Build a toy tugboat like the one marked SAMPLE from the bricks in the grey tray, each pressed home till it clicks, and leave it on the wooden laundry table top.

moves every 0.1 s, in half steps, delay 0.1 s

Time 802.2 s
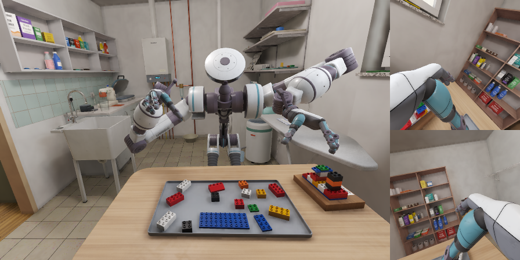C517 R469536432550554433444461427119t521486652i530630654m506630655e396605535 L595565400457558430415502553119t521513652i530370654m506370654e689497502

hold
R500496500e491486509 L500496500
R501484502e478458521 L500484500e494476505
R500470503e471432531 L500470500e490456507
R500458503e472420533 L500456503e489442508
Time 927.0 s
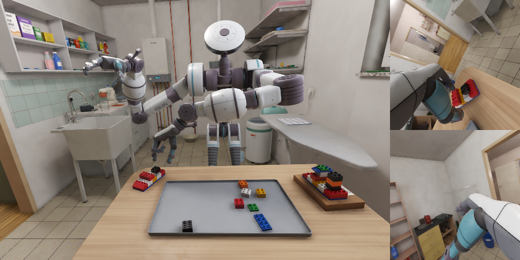C517 R398497465510554416415461465119t521486652i530630654m506630655e391569589 L458595446485590458595502469037t521481653i521403655m509446592e600523450

L571498465502462499500
L571500465500462500500
L571502465500462500500e553518508
L571504465500464500500e550514508
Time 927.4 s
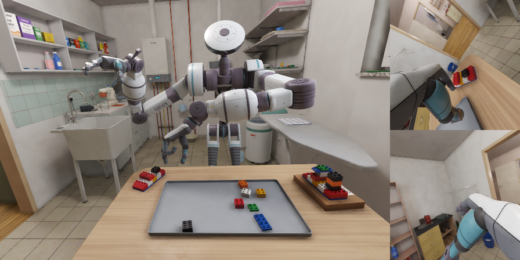C517 R398498465510554417415461465119t521486652i530630654m506630655e391569589 L473595439496590457600502496037t521481653i521403655m509446593e613528451

L571504465500464500500e549512509
L571506468500462500500e544516510
L570500464498462501500e541512509
L570504464500462500500e540512511
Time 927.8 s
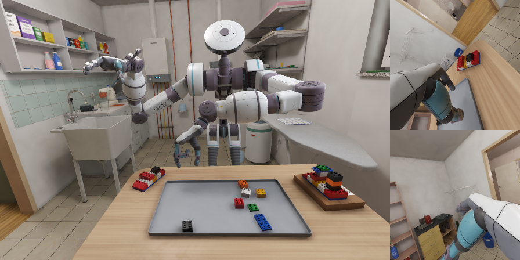C517 R398497465510554416415461465119t521486652i530630654m506630655e391569589 L489596432507590458597503522037t521481653i521403655m509446593e624531453

L571504465500464500500e537512510
L572502463499464498500e535508511
L573506464499462498500e534508510
L570500464500462500500e531504509
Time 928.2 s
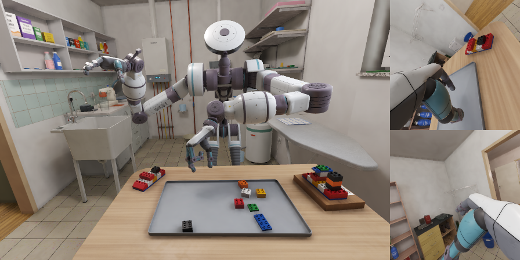C517 R398498465510554417415461465119t521486652i530630654m506630655e391569589 L505597425518591462588503547037t521481653i521403655m509446593e632534455

L571504465500462500500e530506510
L572502463500462500500e527504510
L572502463500464500500e527504510
L571506465499464498500e524506510
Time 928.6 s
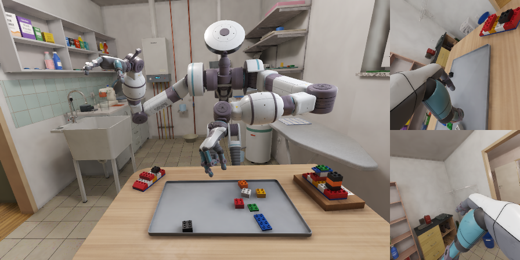C517 R398497465510554417415461465119t521486652i530630654m506630655e391569589 L519597418526591467574504567037t521481653i521403655m509446593e639535457

L569504465499466498500e521504509
L564506466499470498500e524502510
L561508468500476500500e528502512
L554508473500484500500e528500512
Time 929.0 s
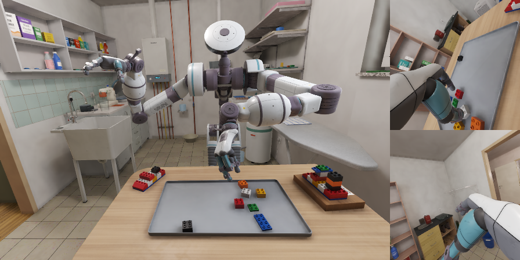C517 R398498465510554417415461465119t521486652i530630654m506630655e391569589 L535598411534591475553504585037t521481653i521403655m509446593e645536459

L545508480500492500500
L528510487
L514508492
L503508498499500498500
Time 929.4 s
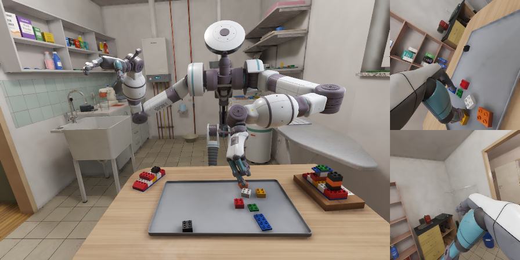C517 R398498465510554417415461465119t521486652i530630654m506630655e391569589 L545600406535591478546504589037t521481653i521403655m509446593e651536462

hold
hold
hold
L500508500t500498500i500502500
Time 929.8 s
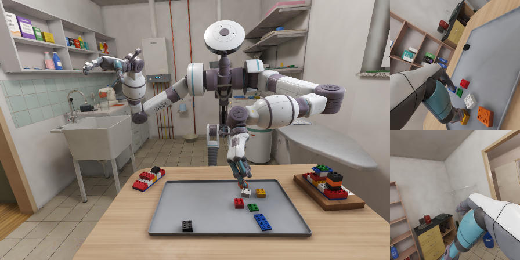C517 R398498465510554417415461465119t521486652i530630654m506630655e391569589 L546601406536591478546504589037t521481653i521403655m509446593e651537462

L500520500t500495500i500505500
L500538500
L500548500t500495500i500505500e495520504
L500550500t500496500i500505500
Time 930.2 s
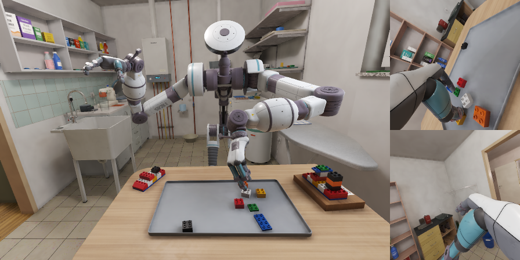C517 R398498465510554417415461465119t521486652i530630654m506630655e391569589 L546606406536591478546504589030t521477653i522408655m509446593e650539462

L500540500t500496500i501505500
L500530500t500496500i500505500
L500516500t500496500i500505500
Lt500496500i500505500
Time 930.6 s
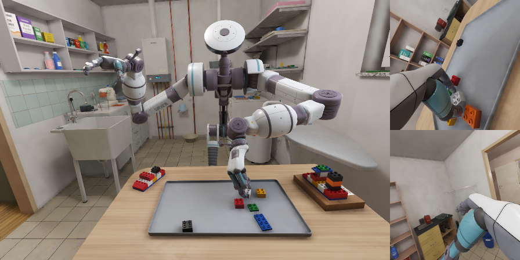C517 R398498465510554417415461465119t521486652i530630654m506630655e391569589 L546614406536591478546504589022t521472653i522414655m509446593e649543463

L500502500t500496500i501505500
Lt500495500i501505500
Lt500495500i501505500
Lt500495499i500505499
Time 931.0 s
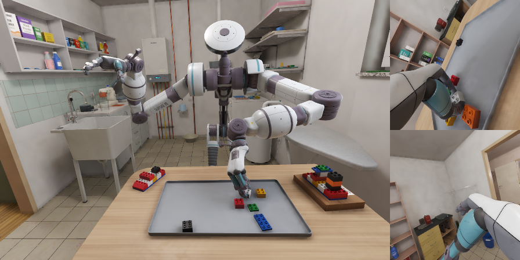C517 R398498465510554417415461465119t521486652i530630654m506630655e391569589 L546614406536591478546504589015t521468654i523419655m509446593e649544463

Lt501483495i502517495m500500497
L500500500t503472491i505527490m500501496
L500492500t504469489i506530488m500500496
L500482500t504468489i506532487m500500496
L498466501m500500496
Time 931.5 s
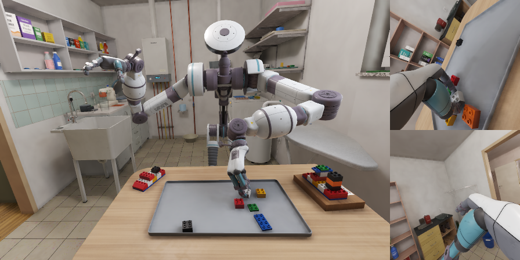C517 R398498465510554417415461465119t521486652i530630654m506630655e391569589 L546614406536591478546504589012t521465653i526421655m509446589e649543463

L492454503502504499500t507470490i493531487m500500496e501470492
L480444507502510499500t514472491i485527488m500500496e500464490
L467440512500518500500t518473491i486528487m500500496e496466491
L451448518500526500500t519472490m500500496e490472490
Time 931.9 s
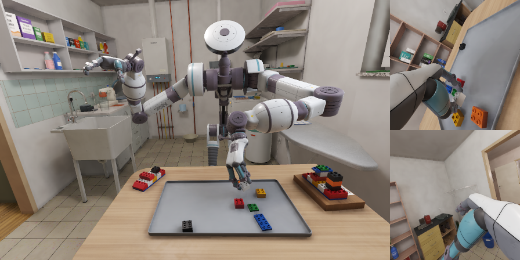C517 R398498465510554417415461465119t521486652i530630654m506630655e391569589 L545607406536591477548503588004t512460651i543427654m509446584e650538462

L436458521500532500500t516468489i504530488m500499497e483476487
L424472525500536500500t506466488i505529489m500499498e474482484
L419480524500538500500e469486485
L417490528501540502500t499467488i505529488m500499499e468492486
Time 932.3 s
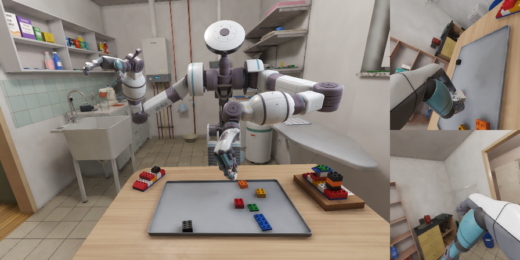C517 R398498465510554417415461465119t521486652i530630654m506630655e391569589 L531596410530590469567504574013t530466653i523422655m509445580e646533459

L416494527501540502500e465494486
L417502528501540502500e462498485
L416502527500538500500e461496487
L417504528501538502500t499468489i506531488e456496487
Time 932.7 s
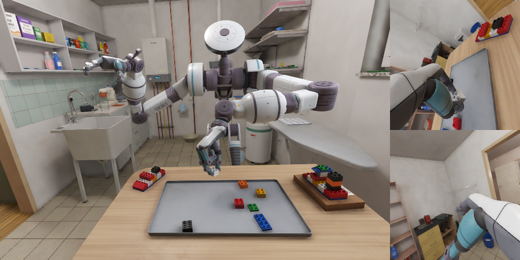C517 R398498465510554417415461465119t521486652i530630654m506630655e391569589 L513595416520591462585503552013t528466653i523421655m509444579e638532456

L416502527501540502500e456494487
L418506527501540502500e453494487
L417502526500540503500i500532486e451490486
L416504527501538502500e446488487
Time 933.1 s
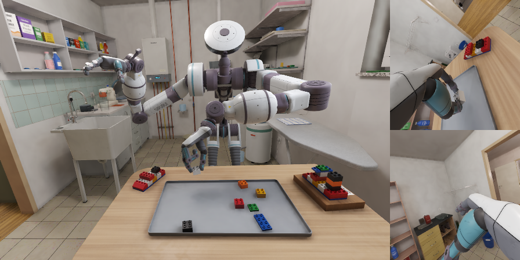C517 R398498465510554417415461465119t521486652i530630654m506630655e391569589 L495595421509591459596503527012t522465653i531421655m509444579e628530453

L417506526501538502500t508469489e442486488
L416502524501540502500
L417504526500540500500
L416502524500538500500
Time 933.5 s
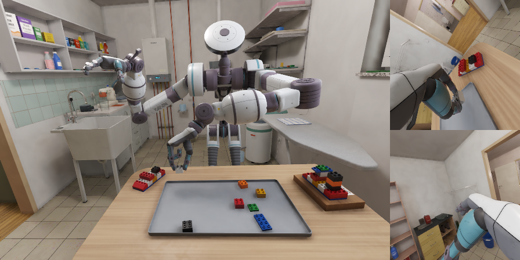C517 R398498465510554417415461465119t521486652i530630654m506630655e391569589 L476596427497591458600503499013t523466653i526421655m509444579e616527451

L416504524501538502500
L416504524501538502500e427484499
L419504524501538502500e424492501
L420502523501532502500e426506504
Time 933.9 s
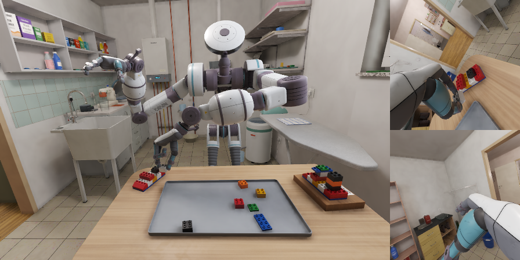C517 R398498465510554417415461465119t521486652i530630654m506630655e391569589 L458597432485591461596503471013t524466653i526421655m509444579e600523450

L428508523500524500500e433520507
L440506519498514501500e441518508
L453506514e456514507
L471508508500502500500e472510506
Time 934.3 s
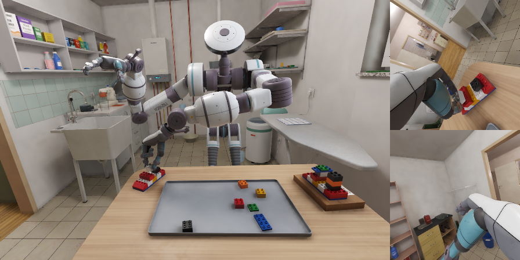C517 R398498465510554417415461465119t521486652i530630654m506630655e391569589 L443598437478591464589503454013t524466653i526421655m509444579e586525451

L488514504e485510503
Le498504501
L502506499
hold
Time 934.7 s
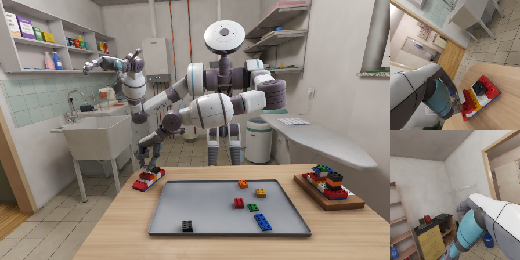C517 R398498465510554417415461465119t521486652i530630654m506630655e391569589 L439600438478591464588503454013t524466653i526421655m509444579e582527452

hold
hold
L500502500495498504500
L500504500492496506500t507468489i503531487
